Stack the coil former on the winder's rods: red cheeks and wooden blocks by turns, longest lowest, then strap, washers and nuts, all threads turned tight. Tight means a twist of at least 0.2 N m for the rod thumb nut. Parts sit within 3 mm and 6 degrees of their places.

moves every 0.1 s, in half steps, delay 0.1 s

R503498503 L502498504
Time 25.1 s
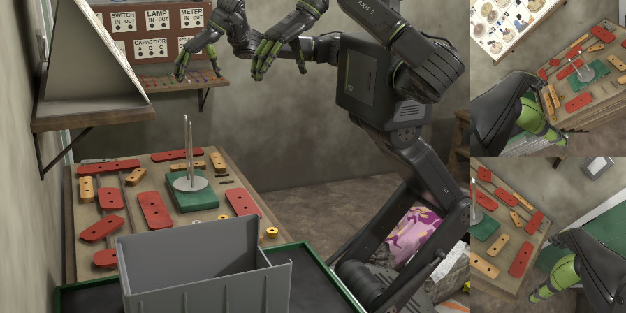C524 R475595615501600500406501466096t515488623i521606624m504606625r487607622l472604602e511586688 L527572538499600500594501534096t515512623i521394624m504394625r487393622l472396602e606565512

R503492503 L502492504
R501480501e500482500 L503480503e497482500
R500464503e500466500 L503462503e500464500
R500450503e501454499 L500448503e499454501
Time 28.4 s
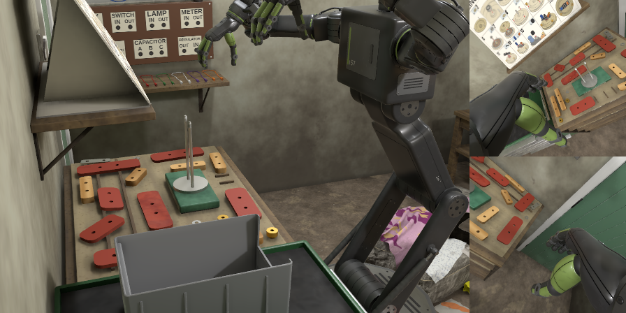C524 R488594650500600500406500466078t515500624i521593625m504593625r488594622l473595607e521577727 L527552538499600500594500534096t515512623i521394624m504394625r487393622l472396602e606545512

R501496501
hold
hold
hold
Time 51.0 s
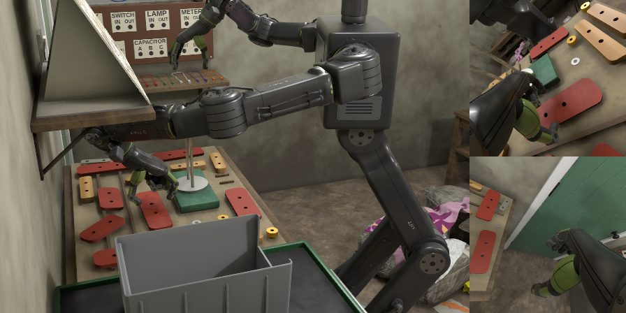C524 R466594643500600500400500503078t515500624i521593625m504593625r488594622l473595607e525579701 L452647525500600500407500464039t515491616i515415617m506457574r490460566l479461559e498585501

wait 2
L501502499
L500506500
L501512501
L503514500
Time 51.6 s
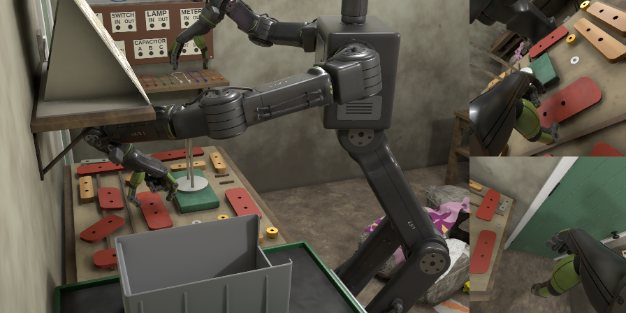C524 R466594643500600500400500503078t515500624i521593625m504593625r488594622l473595607e525579701 L452649525500600500407500464040t515491616i515415617m506457574r490460566l479461559e497586502

L503514500
L503512500
L503510500
L503508500
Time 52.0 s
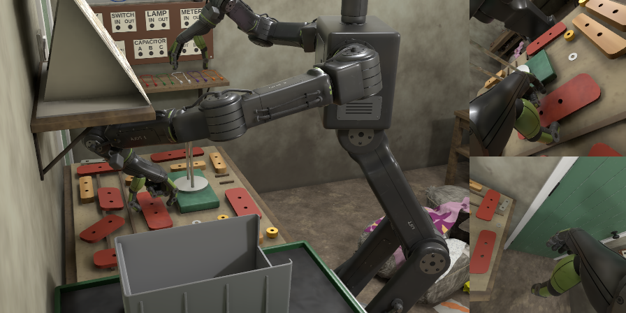C524 R466594643500600500400500503078t515500624i521593625m504593625r488594622l473595607e525579701 L452652525500600500407500464040t515491616i515415617m506457574r490460566l479461559e497588504

hold
L504500498
L504500498
hold
Li501500499
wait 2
L504504498501500499500
L504508498
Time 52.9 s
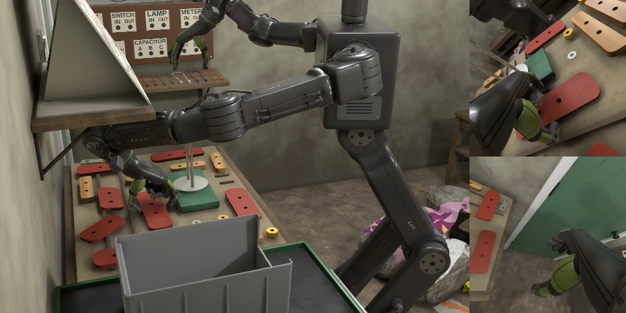C524 R466594643500600500400500503078t515500624i521593625m504593625r488594622l473595607e525579701 L452653525500600500407500464039t515491615i515416616m506457574r490460566l479461559e497588504

L506508500500500497500
L506508500t500501500
hold
hold
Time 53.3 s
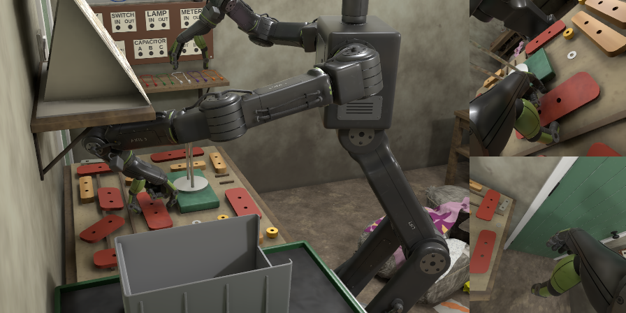C524 R466594643500600500400500503078t515500624i521593625m504593625r488594622l473595607e525579701 L452653525500600500407500464039t515490615i516416616m506457574r490460566l479461559e497589505

L506508500t501490493i501512492
L506510500t502488492
L506510500t501492496i500506497
L506504500501502499500t499499503i500503503m500500499r500500499l500500499
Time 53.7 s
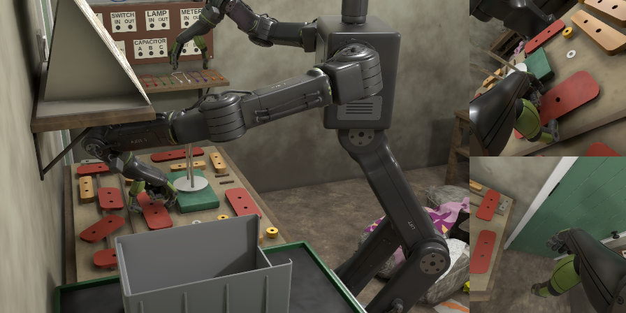C524 R466594643500600500400500503078t515500624i521593625m504593625r488594622l473595607e525579701 L451654525500600500407500464032t516485610i516420611m506457574r490460566l479461559e497589505

Lt499495504i501510503m500500497r500500497l501500497
L506504500t499490502i501513500
L503508500m500500497r500500497
Lt500488498i502513496m500500497r500500497l501500497
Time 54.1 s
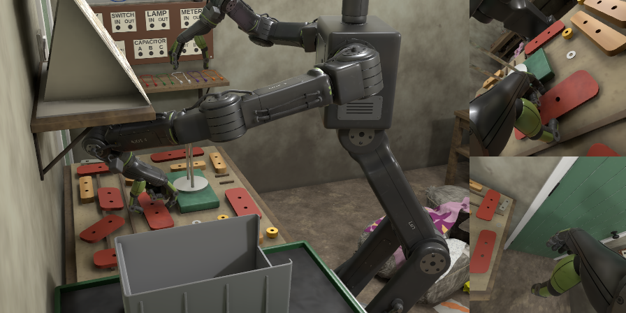C524 R466593643500600500400500503078t515500624i521593625m504593625r488594622l473595607e525579701 L452654525501600500407501464032t516486612i515420614m506457572r490460563l479461557e497589506

Lm500500497
Lt499488498m500500497r500500497
Lm500500497r500500497l500500498
hold
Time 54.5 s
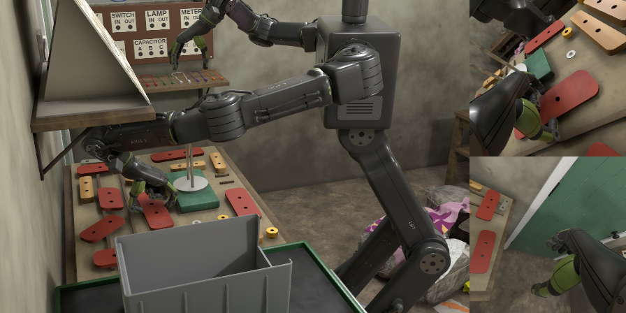C524 R466594643500600500400500503078t515500624i521593625m504593625r488594622l473595607e525579701 L452654525501600500407501464032t516485611i515420613m506456568r490460560l479461554e497589506

Lm500500497r500499498l500499498
L504500501
L504494501
L503488500m500499498r499499499l500499499
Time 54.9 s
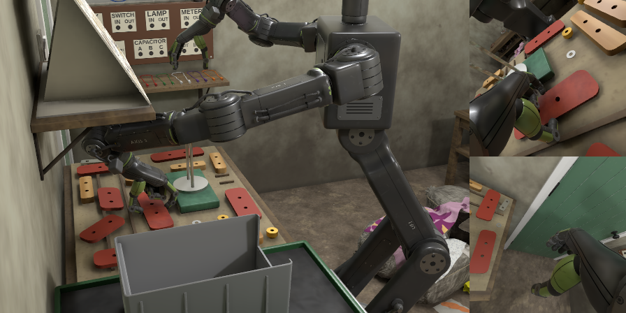C524 R466594643500600500400500503078t515500624i521593625m504593625r488594622l473595607e525579701 L452654525501600500407501464032t515486612i516421613m506456565r491459558l479460552e497589506

L503482500
L504484498t500490498i501510497
Lr500499499l500499500
Lt500489498i501511496
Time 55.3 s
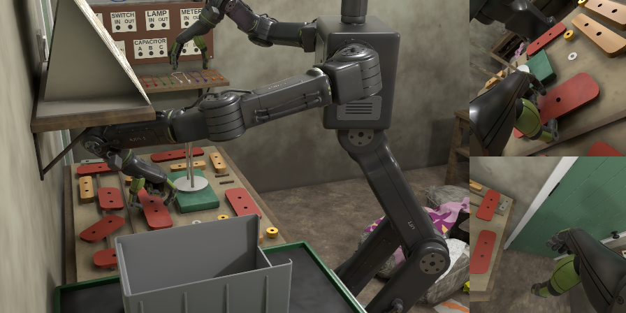C524 R466594643500600500400500503078t515500624i521593625m504593625r488594622l473595607e525579701 L452652525501600500406501465031t515485612i516421613m506455563r490459557l479459551e497588504

hold
L504494501
L506482500500498500500
L507470495500494500500
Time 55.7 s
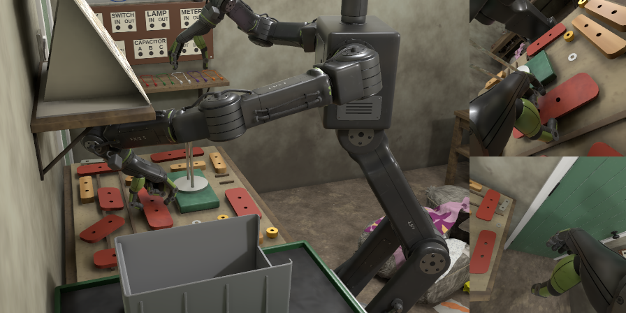C524 R466594643500600500400500503078t515500624i521593625m504593625r488594622l473595607e525579701 L452651525501600500406501465031t514485612i515421612m506455563r490458557l478458551e497588504

L509466490500488500500
L513470485500484500500
L519478476500476500500
L523486472500470500500e528492445
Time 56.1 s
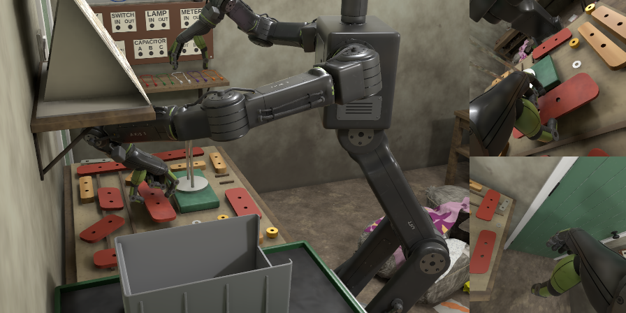C524 R466594643500600500400500503078t515500624i521593625m504593625r488594622l473595607e525579701 L453646523501600500409501457031t514485612i515421612m506455563r490458557l478458551e499586498

L525490469501466501500e530492440
L527492467501466501500
L527496467500464500500
L527498467500464500500
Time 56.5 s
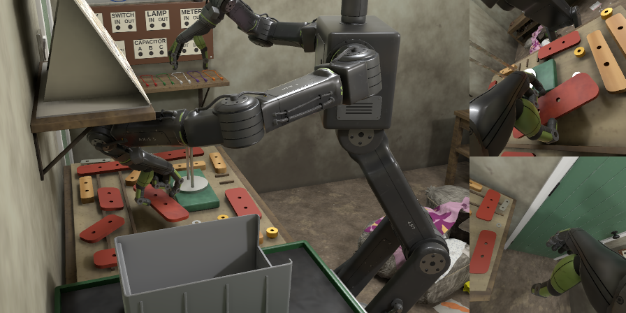C524 R466594643500600500400500503078t515500624i521593625m504593625r488594622l473595607e525579701 L459644515501600501424501435031t514485612i515421612m506455563r490458557l478458551e509584481

L527496467500464500500
L527498467500464500500
L525498469500464500500
L525498469500466500500
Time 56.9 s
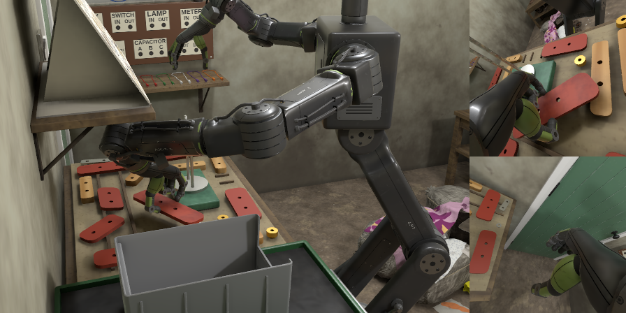C524 R466594642500600500400500503078t515500624i521593625m504593625r488594622l473595607e525579701 L464644508500600501445501417031t514485612i515421612m506455563r490458557l478458551e519584470

L525500469500466500500
L525500469500464500500i502512496r500499499l500500499
L527502467500464500500
L527502467500464500500
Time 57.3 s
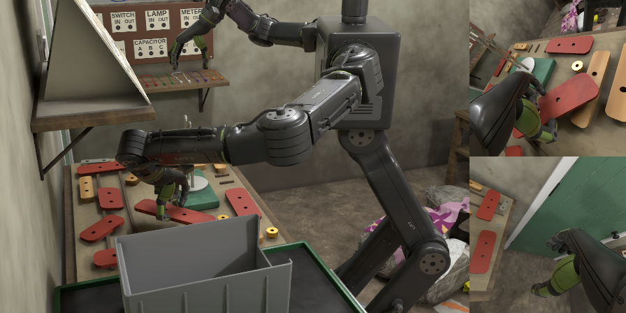C524 R466594642500600500400500503078t515500624i521593625m504593625r488594622l473595607e525579701 L469644501501600501469501405031t514485612i515421612m506455563r490458556l478458551e530584462

L525504469501464501500
L524506470501466501500
L521508476500472500500
L517510481500478500500
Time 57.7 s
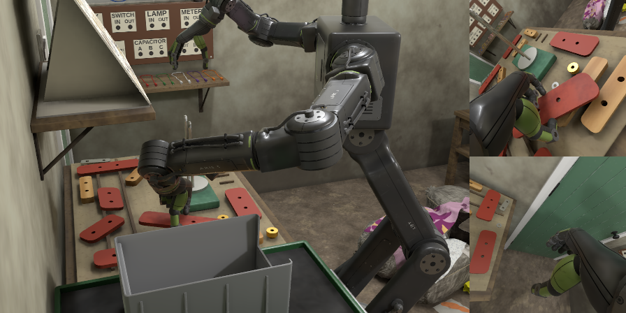C524 R466594642500600500400500503078t515500624i521593625m504593625r488594622l473595607e525579701 L474646494500600501494501400031t514485612i515421612m506455563r490457556l478458550e541582457

L512512487500484500500
L510514492500490500500
hold
L503502500499498501500
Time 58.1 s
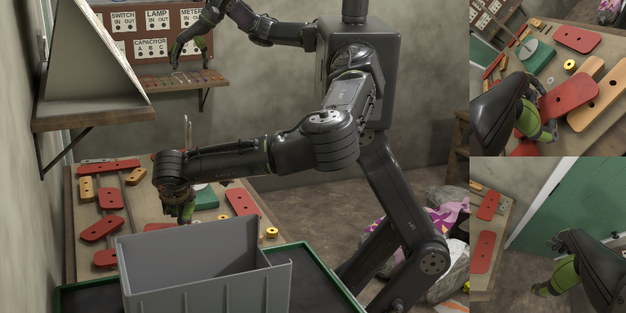C524 R466594642500600500400500503078t515500624i521593625m504593625r488594622l473595607e525579701 L476649492500600502504502400031t514485612i515421612m506455563r490457556l478458550e544582455

hold
hold
L501500501499500499500t500492499i501509498
Lt500497500i500503500e493494502
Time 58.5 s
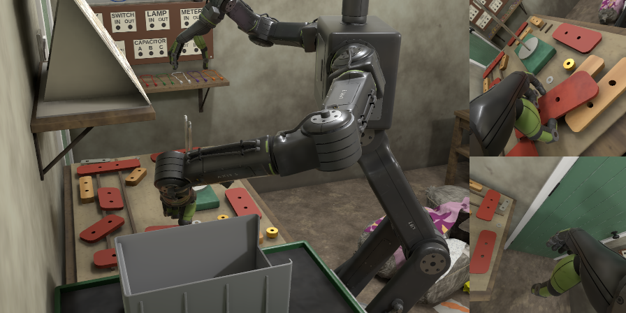C524 R466594642500600500400500503078t515500624i521593625m504593625r488594622l473595607e525579701 L476649492500600501505501400031t514485612i515421612m506455563r490457556l478458550e544582455

L501500501497500500500t500501502i500499502
Lt500502505i500497506
L501498501t500505509i500496509
L501494501t502508510i500492511m500501505r500502504l500501503
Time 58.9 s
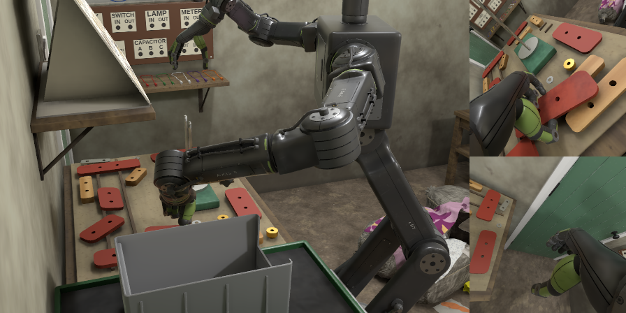C524 R466594642500600500400500503078t515500624i521593625m504593625r488594622l473595607e525579701 L476649492500600500505500400035t514487615i515419616m506455563r490457556l478458550e544581455

L501486501t501506507i501492508m500500506r500501504
L503480500t501503502i501494504m500500506r500502507l501502506
L504470501t500502500i500499501m500500506l501501503
L503464503i499501499m500501505r500500504
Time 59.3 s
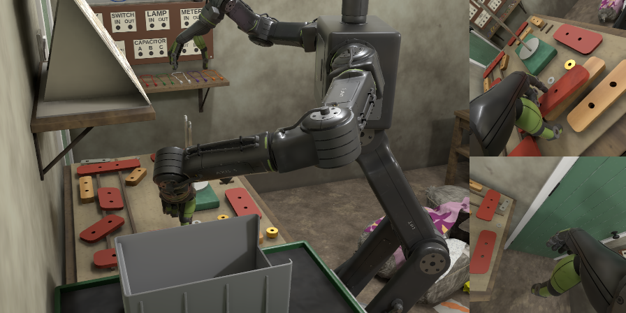C524 R466594642500600500400500503078t515500624i521593625m504593625r488594622l473595607e525579701 L476647492500600500505500400046t515494624i516409626m506456569r490459560l478460554e545580455

L501474501i499502499r500500502l500500502
L501490501i500501499m500500502r500500502
Lt500501500r500500502
Ll500500502
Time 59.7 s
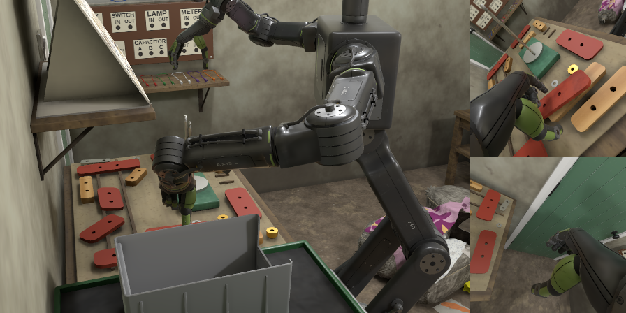C524 R466594642500600500400500503078t515500624i521593625m504593625r488594622l473595607e525579701 L476642492500600500505500400047t515495623i515411624m506456574r490459565l478461558e545579455

Lr500500501
hold
Li500499500m500500501
Lt500504501i501495501m500499512r500501505l501501501
Lt500510501i503489501m499491532r499499525l502503513
Lt500514500i505487500m498462546r496473550l499491538
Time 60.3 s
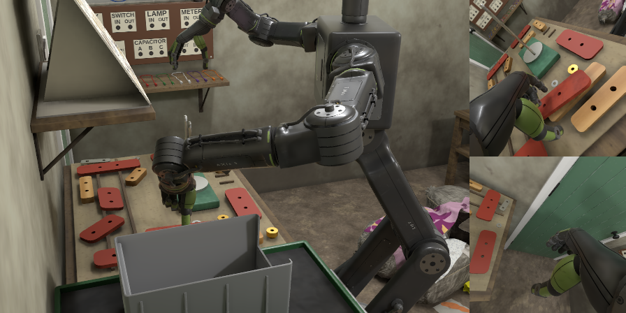C524 R466594642500600500400500503078t515500624i521593625m504593625r488594622l473595607e525579701 L476643492500600500505500400055t515500624i516405625m506456589r490461574l479462563e545579455

Lt500512499i505490499m498441537r496443549l493459547
Li503495499m499448518r498442529l491438530
Lm500474502r501464507l494446505
Lm500490499r501483498l498472493
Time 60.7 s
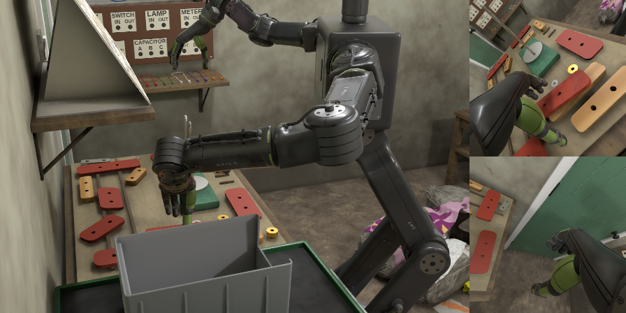C524 R466594642500600500400500503078t515500624i521593625m504593625r488594622l473595607e525579701 L476643492500600500505500400096t515512623i521395624m504397626r487403623l471406607e545579455

Lr500490498l501489495
hold
hold
L494490500t500490501i500511501m500512500r500512500l500507504
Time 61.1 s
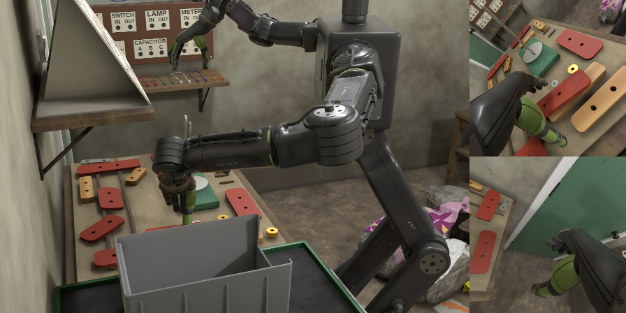C524 R466594642500600500400500503078t515500624i521593625m504593625r488594622l473595607e525579701 L476643492500600500505500400096t515512623i521395624m504394625r487393622l472396602e545579455

L486484501i500512501
L467486500i500506500m500510500
L457492499500498500500t500497500i500500499m500501500l500504502
L457496499t500488501i500505501m500503500
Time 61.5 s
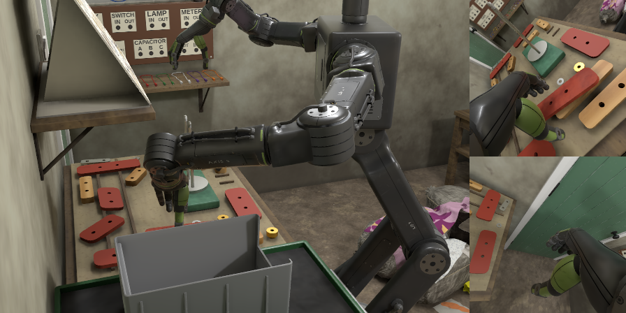C524 R466594642500600500400500503078t515500624i521593625m504593625r488594622l473595607e525579701 L469640491500600500506500400082t515502624i521404625m504406625r487405622l472405607e540580457

L467496497500498500500t500498500i500502500m500501500
L482506500
L494514500
L501512501
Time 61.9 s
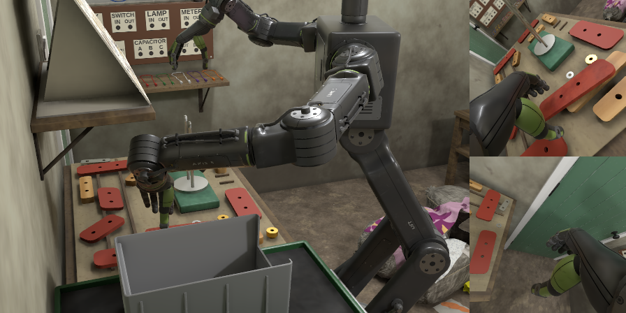C524 R466594642500600500400500503078t515500624i521593625m504593625r488594622l473595607e525579701 L464642491500600500507500400077t515499624i521407625m504407625r487406622l472405607e536581459

hold
hold
hold
R502498483 L506490505500494500500t500488500i500512500m500512500r500512500l501511502
R502498462 L512484511500488500500t500486501i500507501m500503500r500507500l501505502
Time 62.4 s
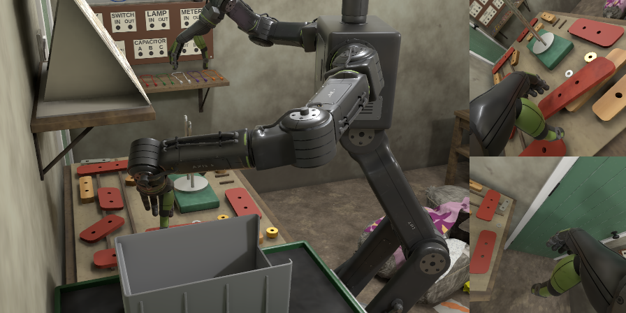C524 R466594642500600500400500503078t515500624i521593625m504593625r488594622l473595607e525579701 L464643491500600500507500400078t515500624i521407625m504407625r487406622l472405607e535582459

R503498443 L521484516500482500500t500495500i500504500m500503500r500503500l500502501
R502498435 L524484521500476500500t500496500i500504500m500505500r500505500l500503500
R502498438 L524480530500470500500t501484498i500510499m500507499r500505500
R502498453e470484468 L520474540500466500500t500498500i500503500m500504500r500504500l500503500
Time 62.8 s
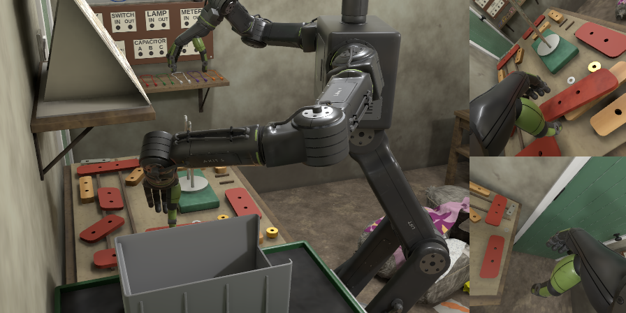C524 R466594631500600500400500503078t515500624i521593625m504593625r488594622l473595607e517578694 L467640494500600500520500402061t515490624i521415626m504413625r487413622l472412609e541580456

R502498477 L514464550500464500500t500488499i500507500m500504500r500501500l500501500
R503498497 L509456559500462500500t499507500i500498500m500501500r500501500
L499448567500462500500
L491442570500464500500m500499500
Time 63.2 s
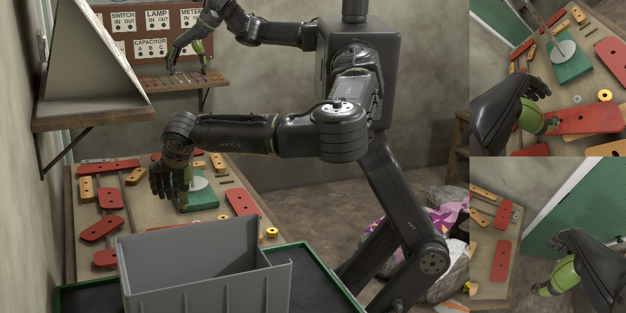C524 R466594625500600500400500503078t515500624i521593625m504593625r488594622l473595607e514576690 L470632506500600500548500412046t515482624i521421625m504420625r487418622l473416610e548577454

R501498501501500501500 L484438574500464500500e471486509
L480438579500464500500e455482514
R503498500500500500500 L478440578500466500500
R503500503 L480448570500470500500
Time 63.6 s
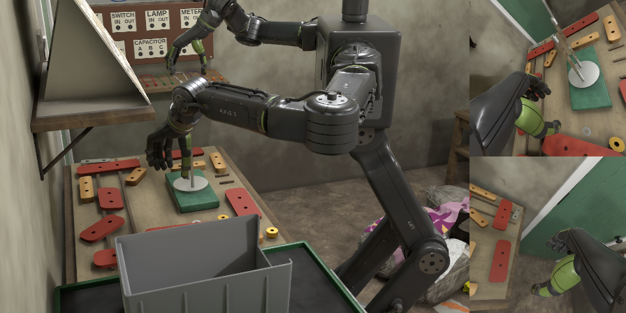C524 R465594625500600501400500503078t515500624i521593625m504593625r488594622l473595607e513577690 L466619521500600500569500428053t515487624i521419625m504419625r487418622l473416610e539574457

L483454558501476501500
L489466542501482501500
L496482523
hold
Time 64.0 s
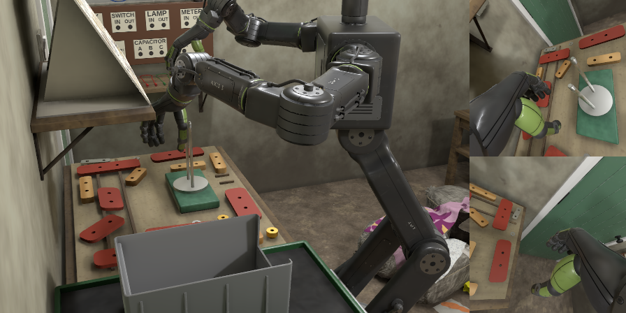C524 R465594625500600500400500503078t515500624i521593625m504593625r488594622l473595607e513577690 L463612532500600500579500439053t515487624i521419625m504419625r487418622l473416610e533572460

hold
hold
hold
hold
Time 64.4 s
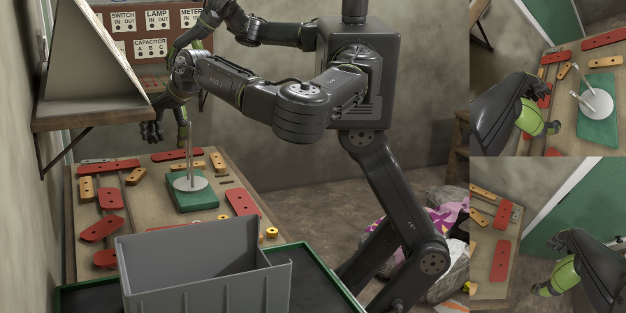C524 R466594625500600500400500503078t515500624i521593625m504593625r488594622l473595607e513577690 L463611533500600500580500440053t515487624i521419625m504419625r487418622l473416610e532572460

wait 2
B500500503
B500500511
R501498501 B500500524
B500500536
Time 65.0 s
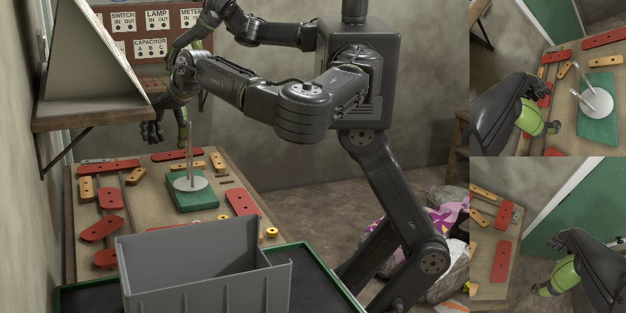C524 R465594624500600500400500502078t515500624i521593625m504593625r488594622l473595607e512577689 L463611531500600500580500441053t515487624i521419625m504419625r487418622l473416610e533572460

R503498500 B500499547
B500499557
B501499566
B501500571
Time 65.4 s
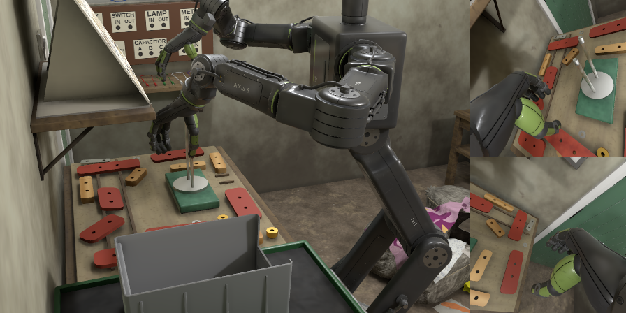C524 R460594605500600500401500486078t515500624i521593625m504593625r488594622l473595607e494577675 L473611513500600500589500454053t515487624i521419625m504419625r487418622l473416610e557572453

B500500574
B500500577
B500499578
B501499575
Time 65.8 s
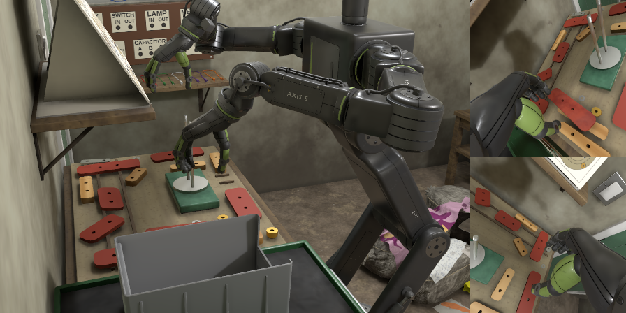C524 R458594576500600500407500464078t515500624i521593625m504593625r488594622l473595607e475577652 L492611490500600500597500476053t515487624i521419625m504419625r487418622l473416610e588572451

B501499569
B500500563
B500500556
B500500547
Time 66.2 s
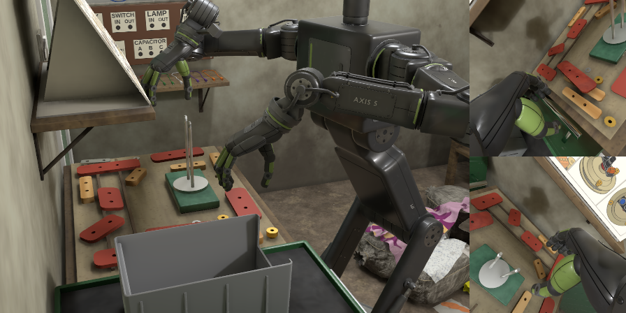C524 R462594552500600500416500446078t515500624i521593625m504593625r488594622l473595607e464577630 L513611474500600500600500496053t515487624i521419625m504419625r487418622l473416610e613572455

B500499535
B500500523
B500500511
hold
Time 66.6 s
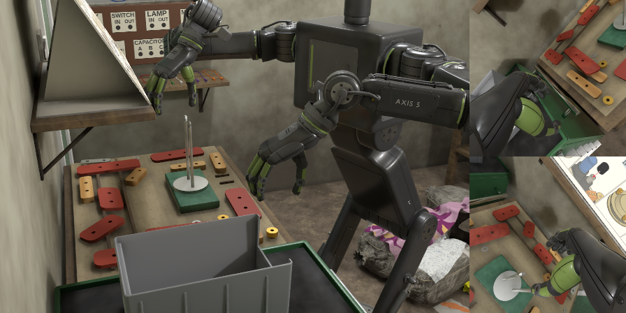C524 R466594541500600500422500438078t515500624i521593625m504593625r488594622l473595607e461577621 L524611468499600500600501505053t515487624i521419625m504419625r487418622l473416610e623572458

hold
hold
hold
hold
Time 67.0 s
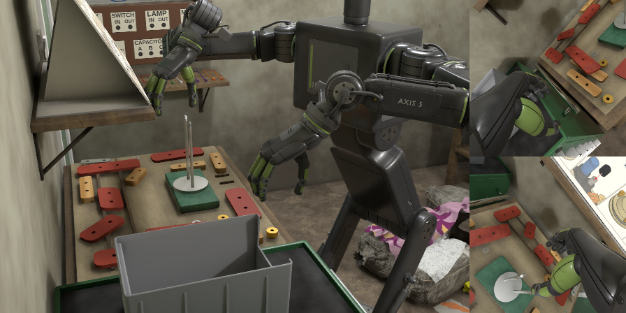C524 R466594541500600500422500438078t515500624i521593625m504593625r488594622l473595607e461577621 L523611468500600500600500505053t515487624i521419625m504419625r487418622l473416610e623572458

R502500489499494501500
R504502474494488503500
R506508460493480505500
R506514452490474505500
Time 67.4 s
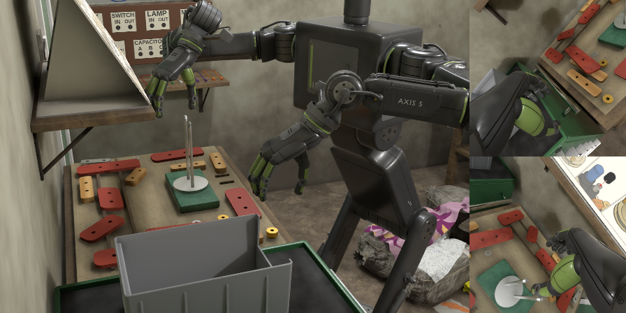C524 R467595535498600497427497432078t515500624i521593625m504593625r488594622l473595607e461578619 L524611468500600500600500505053t515487624i521419625m504419625r487418622l473416610e623572458

R503522446490470505500
R499528448490468505500
R498538452490466502500
R495544455490466502500
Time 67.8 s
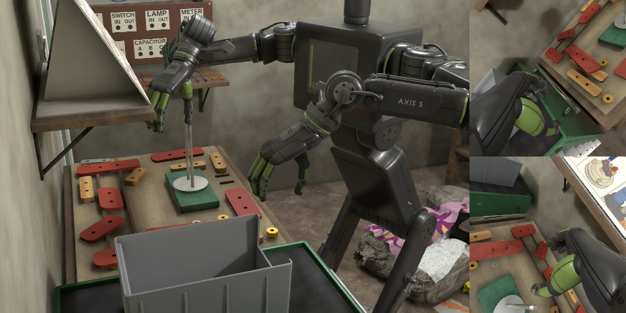C524 R466601523497599490446490417078t515500624i521593625m504593625r488594622l473595607e462584617 L524611468500600500600500505053t515487624i521419625m504419625r487418622l473416610e623572458

R492548458490466502500
R491550459490466502500
R491554462489466501500
R490558464489466501500
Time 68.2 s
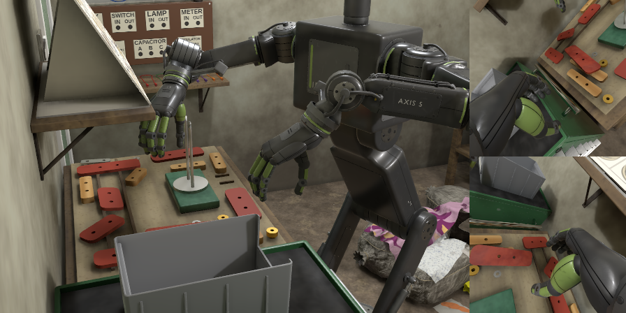C524 R465612513499599483469484407078t515500624i521593625m504593625r488594622l473595607e463592617 L524611468500600500600500505053t515487624i521419625m504419625r487418622l473416610e623572458

R490560464490466499500
R491562462490466499500
R494568462489466498500
R497574462489466498500
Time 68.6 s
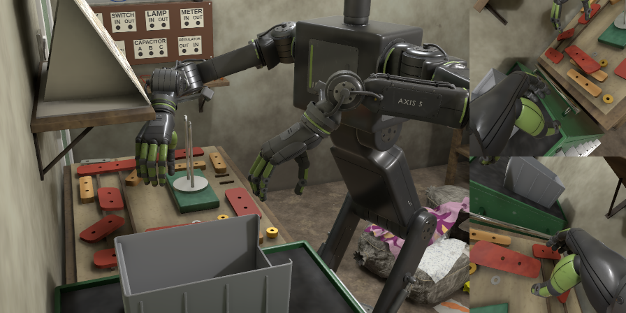C524 R463627504506597477493477403078t515500624i521593625m504593625r488594622l473595607e466599613 L524611468500600500600500505053t515487624i521419625m504419625r487418622l473416610e623572458

R501570466489472498500
R504562474490480499500
R504548487493488499500e513522482
R504534496
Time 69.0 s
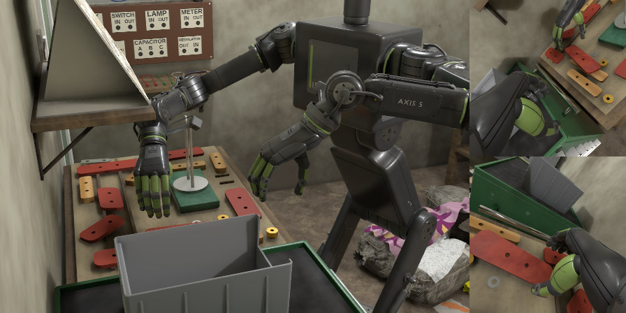C524 R463641498512595472508471405078t515500624i521593625m504593625r488594622l473595607e470606608 L524611468500600500600500505053t515487624i521419625m504419625r487418622l473416610e623572458

R501516501499498501500
hold
hold
hold
R499496499494502500500t500501500i500499500
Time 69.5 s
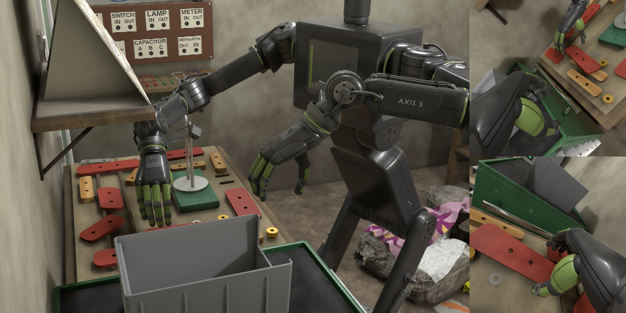C524 R463643498511595471509470405078t515500624i521593625m504593625r488594622l473595607e470607607 L524611468500600500600500505053t515487624i521419625m504419625r487418622l473416610e623572458

R497500497492502500500
R499512499
R500524500
R501528501
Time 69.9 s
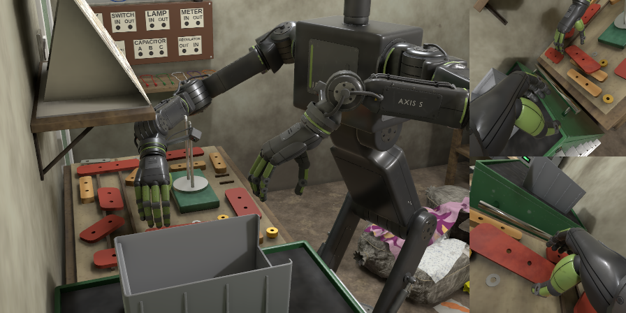C524 R463645497511594468508467406077t515501624i521593625m504593625r488594622l473595607e471610607 L524611468500600500600500505053t515487624i521419625m504419625r487418622l473416610e623572458

R500526503
R500514503
hold
R502510504t499500500
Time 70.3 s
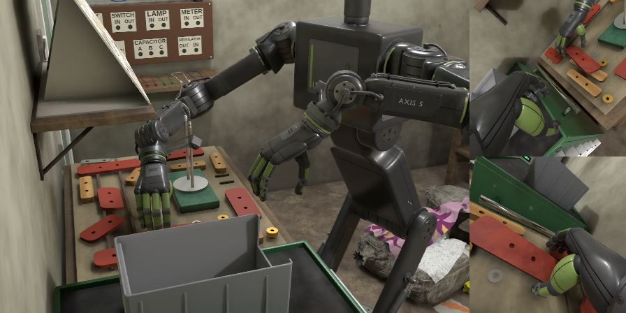C524 R463648497511594468508467406077t516501624i521593625m504593625r488594622l473595607e472611607 L524611468499600500600501505053t515487624i521419625m504419625r487418622l473416610e623572458

hold
Rt499507500i500493500m500494500r500494500l500495502
R500508503503500500500t499513500i500487500m500488500r500488500l500489502
R500508503504500501500t499513500i500487500m500488500r500488500l500489502
